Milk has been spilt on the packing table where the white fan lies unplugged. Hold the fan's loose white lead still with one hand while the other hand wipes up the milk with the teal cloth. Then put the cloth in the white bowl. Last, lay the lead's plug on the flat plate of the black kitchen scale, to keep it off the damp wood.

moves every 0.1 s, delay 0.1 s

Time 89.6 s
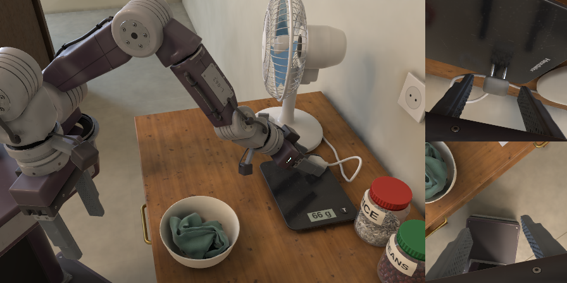C540 R450628342514599497480500402071e378548347 L559664421572564527464500593064e468573413

L475473482
L473470478
L474471478
L478474480
L483480485
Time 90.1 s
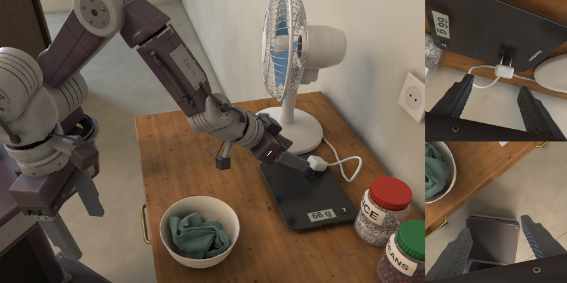C540 R450628342514599497480500402071e379548347 L546650411572564527464500593064e455562410

L487486489
L493492494
hold
L499499500
hold
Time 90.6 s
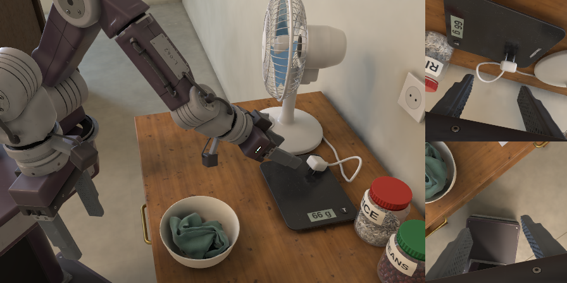C540 R450628342514599498480500402071e378548347 L541644406572564528464500593064e449558409

hold
hold
hold
hold
hold
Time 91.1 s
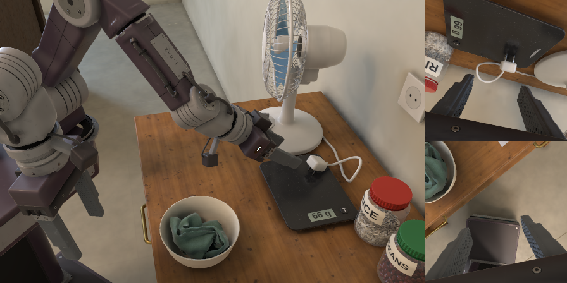C540 R450628342514599498480500402071e378548347 L541644407572564528464500593064e449558409

hold
hold
hold
hold
hold
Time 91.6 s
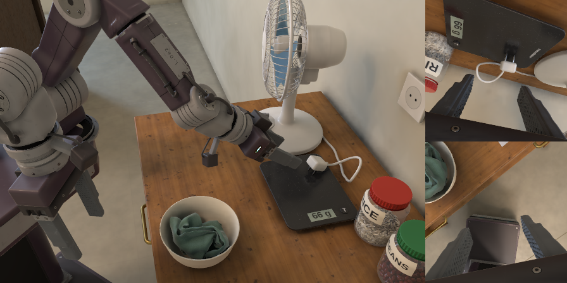C540 R450628342514599498480500402071e378548347 L541644407572564528464500593064e449558409

done
